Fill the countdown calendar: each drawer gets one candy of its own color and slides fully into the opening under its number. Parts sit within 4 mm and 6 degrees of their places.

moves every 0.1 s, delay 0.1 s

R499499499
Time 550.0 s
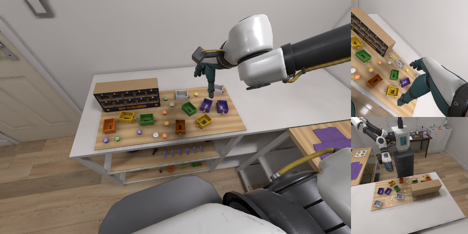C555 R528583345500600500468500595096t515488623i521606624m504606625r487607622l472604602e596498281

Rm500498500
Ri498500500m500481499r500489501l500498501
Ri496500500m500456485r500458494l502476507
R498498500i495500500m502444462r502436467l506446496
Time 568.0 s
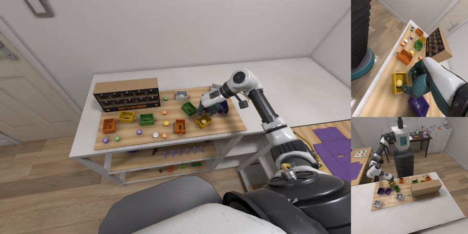C555 R540634349500600500400500496019t515523624i515571625m506543573r490540564l478540557e593604285

Rl500499501
R499496499r500500501
R499490500e501492499
R500482500l501500501e500484499
R500474499l501500501e499476499
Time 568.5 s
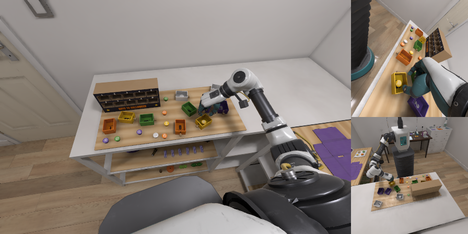C554 R540633349500600500400500496019t515523624i515571625m507543574r490540566l478539559e593605285

R499470498e500474499
R499470499e500474499
R499473499e499475499
R499476499e499476498
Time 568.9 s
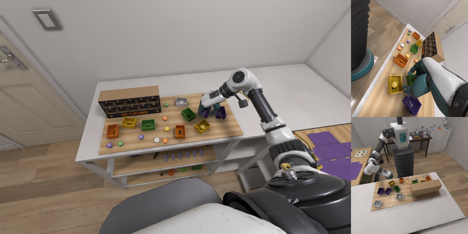C553 R539632352500600500400500496019t515523624i515571625m507543574r490540566l479539560e591606288

R499476499e500476498
R499477499e500476498
R499476499e500476498
R499476499e500476499
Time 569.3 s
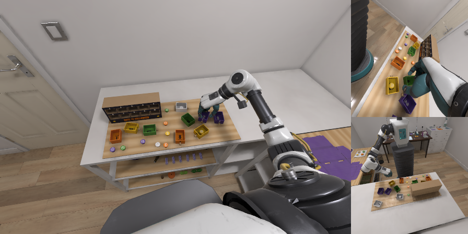C552 R539633353500600500400500496019t515523624i515571625m507543574r490540566l479539560e590607289

R499477499e500477499
R499482500e500478498
R499489499e500484497
hold
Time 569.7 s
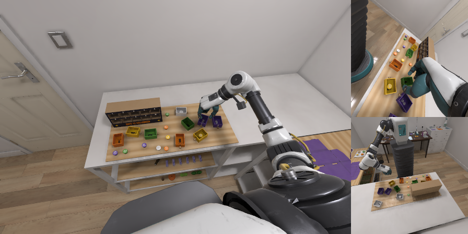C552 R538635354500600500400500496019t515523624i515571625m507543574r490540566l479539560e589607290

R499499499
hold
hold
hold
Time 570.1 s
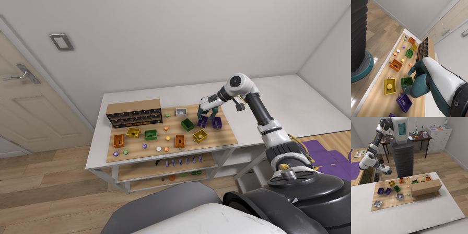C552 R538636354500600500400500496019t515523624i515571625m507543574r490540566l479539560e589607289

B500501501
B502509506
B505522516
B508537527
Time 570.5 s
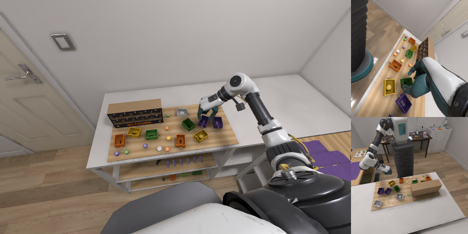C552 R537636354500600500400500496019t515523624i515571625m507543574r490540566l479539560e588607289

B510549535
B511557541
B511561544
B511560544
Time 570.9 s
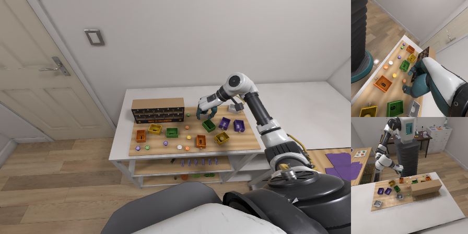C552 R537635354500600500400500496019t515523624i515571625m507543574r490540566l479539560e592607288

B511556541
B509547535
B507535526
B504521515
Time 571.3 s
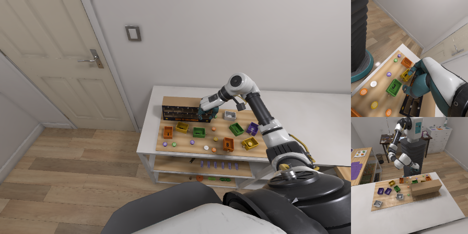C552 R540635354501600500400501496019t515523624i515571625m507543574r490540566l479539560e594606289

hold
hold
hold
hold
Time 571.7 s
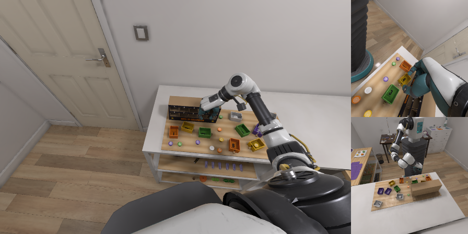C552 R539636354500600500400500496019t515523624i515571625m507543574r490540566l479539560e590606289

hold
hold
hold
hold
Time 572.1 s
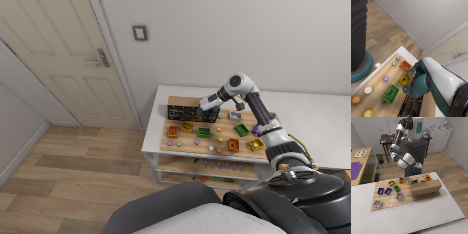C552 R538636354500600500400500496019t515523624i515571625m507543574r490540566l479539560e589607289

hold
hold
hold
R503506495500495499500t500497500i500503500
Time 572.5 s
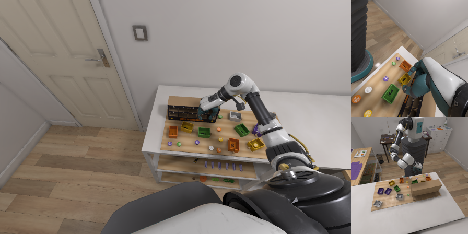C552 R538636354500600500400500496019t515523624i515571625m507543574r490540566l479539560e589607290

R508514490500490498500
R515525483500484497500
R521532479500480497500
R525537476500476498500
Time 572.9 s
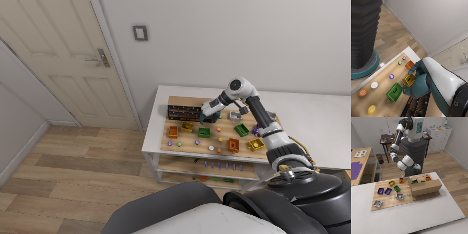C552 R543643350503600500402503482023t515520624i515574625m507543574r490540566l479539560e589607288

R527540474499475498500
R527542473499474500500
R526543473499475501500
R524542475499477502500
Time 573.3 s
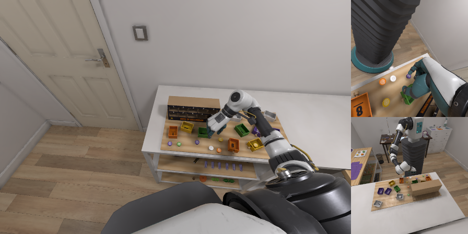C552 R553659341503600501413503450023t515520624i515574625m507543574r490540566l479539560e590610283

R520539478499481502500
R515534483499486502500
R509527488500491501500
R504514494
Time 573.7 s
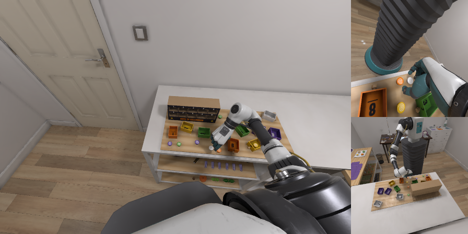C552 R560674333500600500427500432024t515520624i515574625m507543574r490540566l479539560e589612279

R500505498
R499499500
R499498500500500500500
hold
R500502500
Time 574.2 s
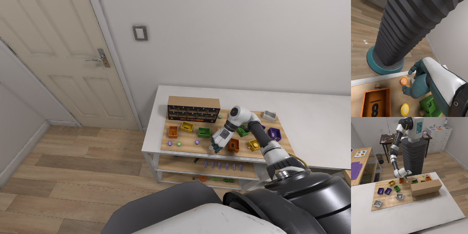C552 R561676332500600500428500430024t515520624i515574625m507543574r490540566l479539560e589613279

R501509499
R501512499
R500510499
R499506500
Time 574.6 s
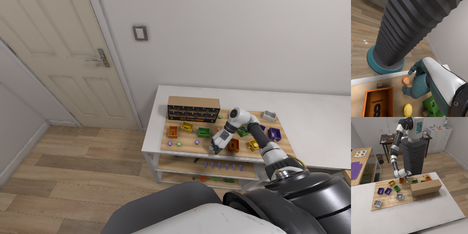C552 R562680332500600500428500430024t515520624i515574625m507543574r490540566l479539560e588614279

hold
hold
hold
Rt500506500i500494500
Rt500502500i500497500
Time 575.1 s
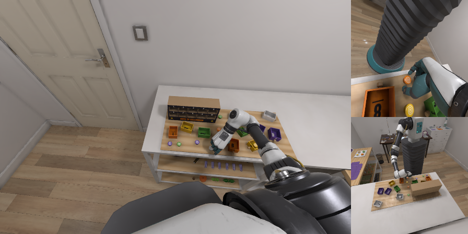C552 R562681332500600500428500430023t515520624i515574625m507543574r490540566l479539560e587614279

Rt500506499i500494499m500500499r500501498l500500498
Rt500504500i500495500m500500501r500501500l500499500
Rt500508500
Rt500502501r500500501l500500501
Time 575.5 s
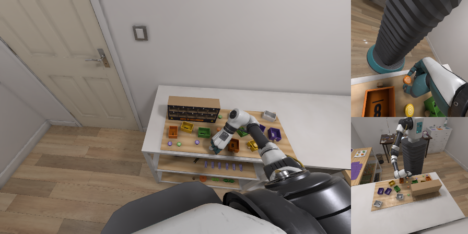C552 R562681332500600500428500430014t515526624i515567625m507543574r490541565l479539559e587614279

Ri500495500
Rt500501499i500495499m500500499r500500499
R500497500t501504498i501494498m500500497r500500497l501500497
R500488500t501508498i501494498
R503477501m500500497r500500497
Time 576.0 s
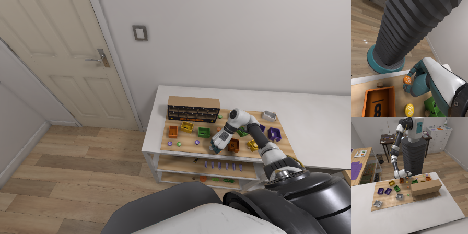C552 R562681332500600500428500430012t515527624i515564625m507543573r490541564l479539558e587614279

R517469506500499500500m500500497r500500497l500500498
R533468512499499500500t500506499m500500497l500501498
R545477515m500500497r500501497l500501498
R547487515500501500500
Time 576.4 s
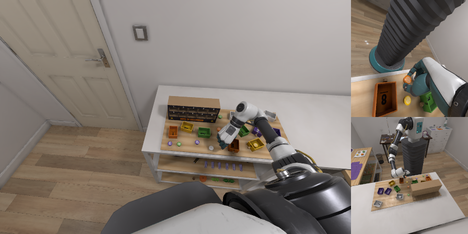C552 R570670336500600500429500430011t515528624i515564625m507544569r490540561l479540555e592610281

R537499510m500501498l500501499
R525505506501502499500
R511505502
hold
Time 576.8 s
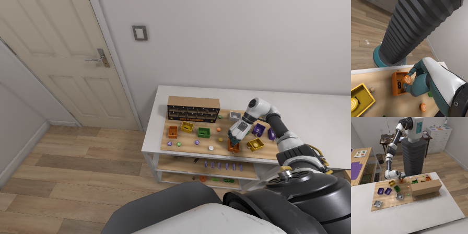C552 R583671339500600500428500431011t515528624i515564625m507544567r490541559l478541554e594604285

R500499500
hold
hold
hold
R498507499
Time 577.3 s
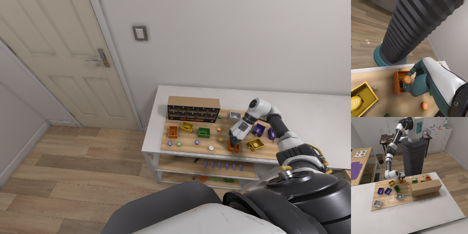C552 R584671339500600500427500431011t515528624i515564625m507545567r490541559l478541554e594604286

R497515498
R497517498
R499512499
R499506499
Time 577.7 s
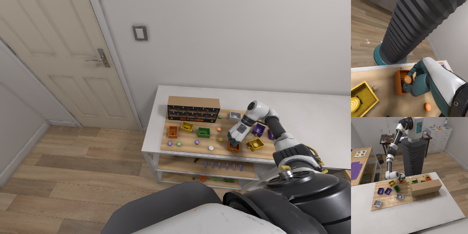C552 R584676339500600500427500431011t515528624i515564625m507545567r490541559l478541554e592606286

hold
hold
hold
Rt500503500i500497500
Rt500499500i500499500
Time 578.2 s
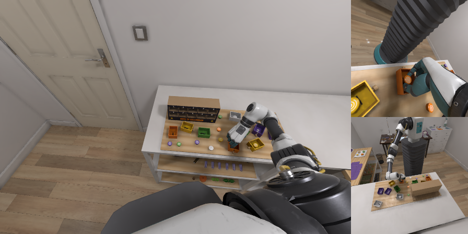C552 R583678339500600500427500431011t515528624i515564625m507545567r490541559l478541554e591606287

Rt500498500i500502500
Rt500496500i500504500
Ri500504500
Ri500503500
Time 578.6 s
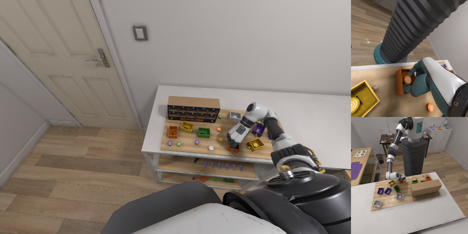C552 R584678339500600500427500431015t515525624i515566625m507545567r490541559l478541554e591606287

Ri500502500m500500502r500500502l500500502
Ri500502500m500499503
hold
Rr500499501l500499501
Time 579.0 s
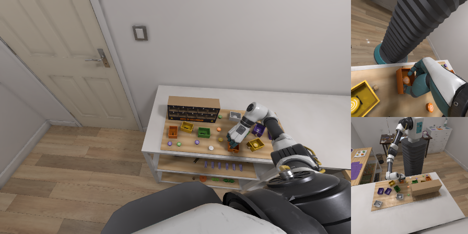C552 R584678339500600500427500431018t515524624i515570625m507544569r490541561l478541556e591606287

R499493499r500499501
R499483499t500499500
R492477505500503500500m500500502r500500501l501500501
R479477513501509501500m499500503r500500502l501500502
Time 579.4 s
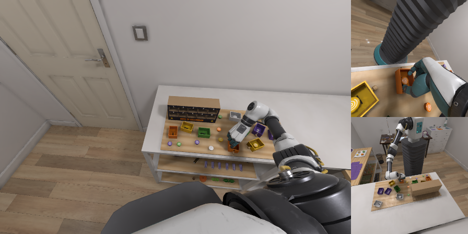C552 R584674339500600500427500431019t515523624i515570625m507544570r490540562l478540556e593605286

R467487521501516501500m499500503
R463501523501520501500r500500502
R468512519500519500500m500500502r500500502l500500501
R478517512499516500500
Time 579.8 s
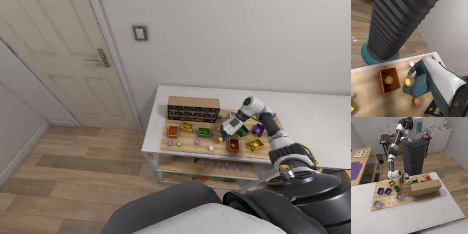C552 R572671347500600501415500448019t515523624i515571625m506543573r490540564l479540558e590606288

R487514506499510499500
R494508502l500499501
R498501500
hold
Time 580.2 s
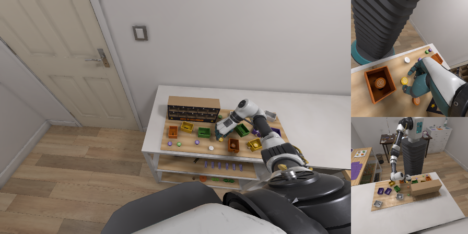C552 R568677349501600500409500458019t515523624i515571625m506543574r490540566l478539559e586609289

hold
R500505499500501500500t500497500i499503500
R500510498
R499512498i500502500
R499508499501500500500i500501500
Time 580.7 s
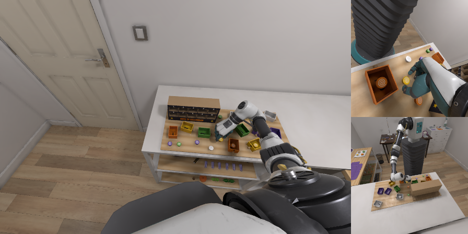C552 R568679349500600500409500459023t515521624i515573625m506543574r490540566l478539560e585610290

R499504500
hold
hold
Rt500506500i500494500
Rt500502500i500497500
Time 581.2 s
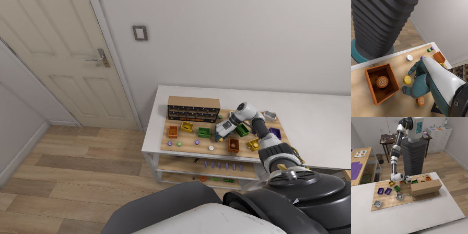C552 R568681349500600500409500459023t515520624i515574625m506543574r490540566l478539560e584610290

Rt501506499i501493499m500500498r500500498l501501498
Rt501506499i501493499m500500497r500500497
Rm500500497l501500497
Rm500500497r500500497l500500498
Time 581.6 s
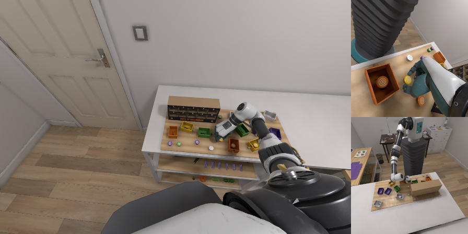C552 R568681349500600500409500459015t515526624i516568625m506543572r490540564l479540558e584610290

Rt500503500i500496499m500500497r500500497l500500498
Rm500500497l500500498
R499497499i500496499m500500497r500501498l500501498
R499489499t500504499m500501498
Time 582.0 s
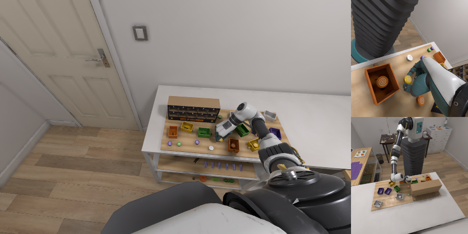C552 R568681349500600500409500459011t516528624i516566625m506543569r490540561l479540556e584610290

R497479499500501500500l500501499
R488472503499506497500r499501499
R478472508499513493500
R467476512499519490500
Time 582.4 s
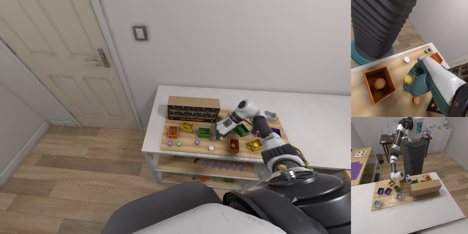C552 R567676350502600500408502461011t516528624i516566625m506544566r490541560l478541554e586609288

R462481514500524489500
R459486515501527491500
R461490515502528493500
R461492515503529495500
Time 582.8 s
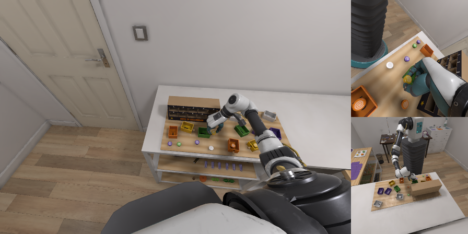C552 R554668355515599497402515489011t516529624i516566625m506544566r490542559l478541554e584612287

R462494514504531497500
R462495514505531500500
R463496513506532502500
R464497514506531504500
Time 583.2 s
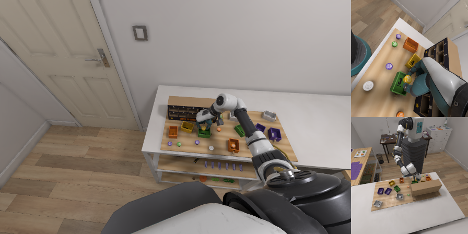C552 R540666361518598495406519529011t516529624i516566625m506544566r490542559l478541554e579616286

R465499513506531507500
R467502513506529509500
R472505512505527509500
R478509510504521508500
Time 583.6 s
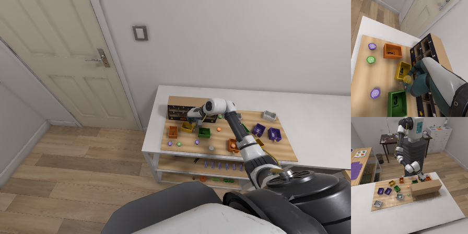C552 R526667366509600497424509565011t516529624i516566625m506544566r490542559l478541554e573621283

R485511508503515506500
R492508504502508503500
hold
hold
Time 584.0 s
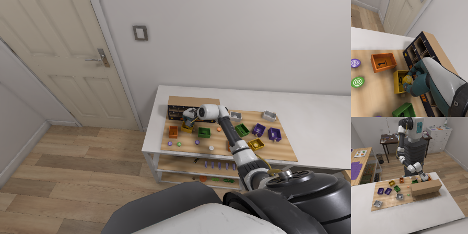C552 R520671370500600500440500580011t516529624i516566625m506544566r490542559l478541554e568624281

R499498499
hold
R499503499
R499512498
R499517497
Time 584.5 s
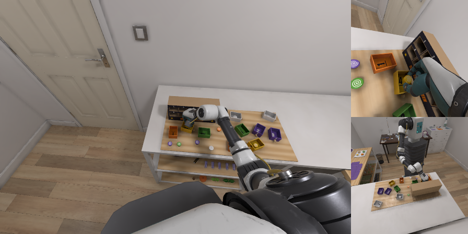C552 R520671370500600500440500580011t516529624i516566625m506544566r490542559l478541554e568624281

R500516498
R500510499
hold
hold
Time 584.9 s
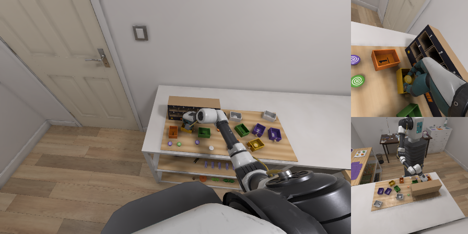C552 R520677370500600500440500580011t516529624i516566625m506544566r490542559l478541554e566625280

hold
Rt499503500i500497500
Rt500501500i500499500
Rt500499500i500501500
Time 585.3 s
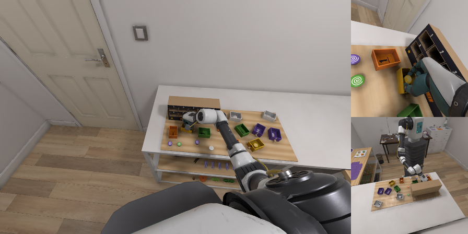C552 R520678370500600500440500580012t515528624i515566625m506544566r490542559l478541554e566625280

Rt500497500i500503500
Rt500496500i500504500
hold
Rt500497500m500500502r500500502l500500501
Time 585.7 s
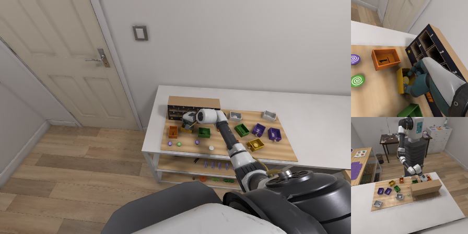C552 R520678370500600500440500580016t515525624i515570625m506544566r490542559l478541554e566625279

Rt500497500i500501500
hold
Rm500500501r500499501l500499501
R499497499t501497500
R499489499i500502500
R498479497500499500500l501500500
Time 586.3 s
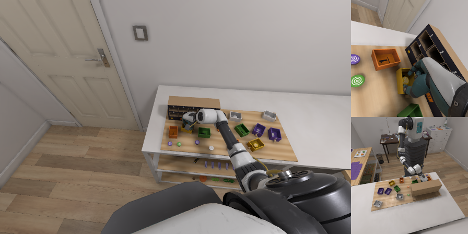C552 R520678370500600500440500580019t515523624i515570625m506544569r490541561l478540556e566625280

R492475486500495500500m500500501r500500501l501500501
R485478472500490500500t499500500m500499503r500500502l501500502
R478487457500485500500m500499504l501499503
R475494450500483500500m500500504r500500502
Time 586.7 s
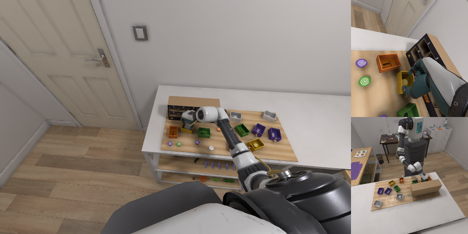C552 R517670365500600500436500577022t516521624i515572625m506544570r490541562l478540557e569625277

R475505450500484500500i500501500r500500502
R478512456499487501500r500500502l500500501
R485518468499491500500
R491518479499495500500
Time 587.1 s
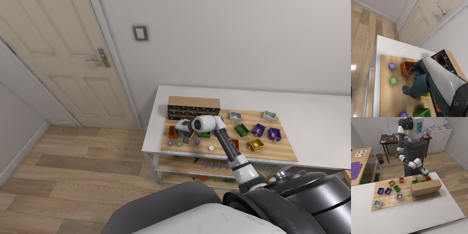C552 R508671347500600501422500562022t515521624i515573625m506544574r490541565l479539559e568629267

R495512490
R497504496500499500500
hold
R500499500
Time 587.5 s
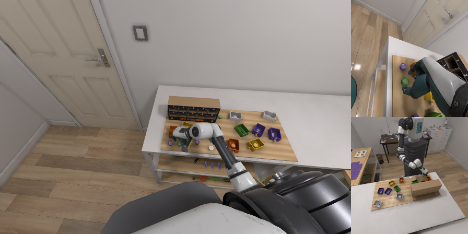C552 R506676342500600500419500558022t515521624i515573625m506544574r490541566l478539559e566630262

hold
R500502501t500499500i500501500
R500509502
R500513502500501500500
R500511501
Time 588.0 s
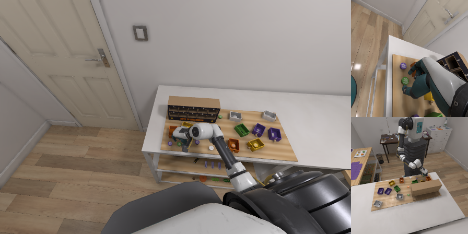C552 R506678342500600500418500558023t515521624i515574625m506544574r490541566l478539559e565630262

R499506500
R499502499
R499500499
hold
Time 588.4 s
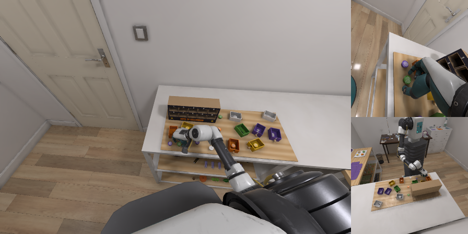C552 R506681342500600500419500559023t515520624i515574625m506544574r490541566l478539559e565631262

hold
Rt500511500i500489500
hold
Ri500490500
Rt500502499i500498499
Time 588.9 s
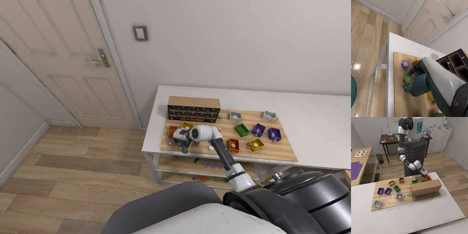C552 R506681342500600500419500559012t515528624i515566626m506544574r490541566l478539559e565631262

Rt501503499i501496499m500500497r500500497l501500498
Rt501506499i501494499
R500493500m500500497r500500497l501500497
R501482501i500495499m500500497r500500497
R512473507t500505499m500500497l500500498
